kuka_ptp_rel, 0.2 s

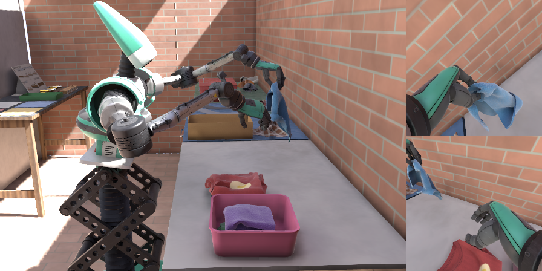R joints 73 74 -51 119 84 -52 48, 520 -176 263, 7 54 -84, 99 9 14, 40, tips 15 19 124, 21 74 125, 4 75 125, -13 75 121, -28 77 109. L joints 99 48 -68 89 63 -63 31, 672 194 332, 33 -7 -94, -92 19 -33, 6, tips 15 -34 125, 21 -54 127, 9 -55 128, -13 -48 122, -28 -49 109. Torso joints 224. Base. Camera 348 -1543 600, 0 96 -27, 100 0 -2

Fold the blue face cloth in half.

R: PTP_REL {A1 -0.01, A2 -0.02, A3 -0.01, A4 -0.05, A5 0.02, A6 0.01, A7 -0.04}
R: GRIP(40.2)
L: PTP_REL {A1 1.81, A2 -0.07, A3 0.63, A4 2.92, A5 -0.92, A6 -3.79, A7 2.88}
L: GRIP(0.2)
